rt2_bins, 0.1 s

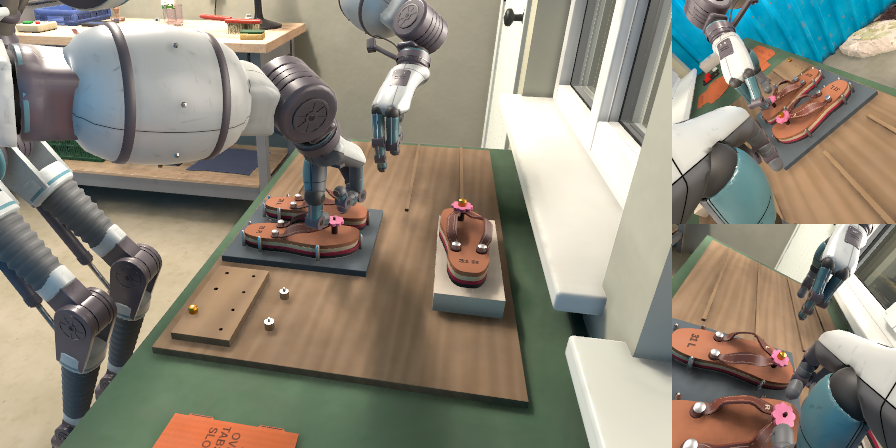R 703 -176 73, 0 0 -100, 36 93 0, 18, tips 24 31 133, 25 85 136, 9 54 93. L 752 67 101, 1 -1 -100, 13 99 -1, 47, tips 21 -12 154, 21 -104 155, 9 -54 93. Base. Camera 880 -910 464, -21 86 -47, 97 23 0

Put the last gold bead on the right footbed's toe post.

0 122 118 131 128 128 132 232 128 130 128 128 126 128 128 128 128 128 128 128 128 128 128 153 128 128 128 128 128 128 128 128 128 128 128 128
